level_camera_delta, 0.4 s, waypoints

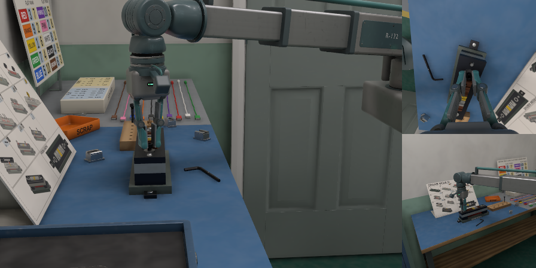R -98 270 987, 0 100 0, -92 0 -39, 12. Base. Camera 1217, 0 25 97, 100 0 0

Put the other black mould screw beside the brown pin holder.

R501497500500441500488 B500500500
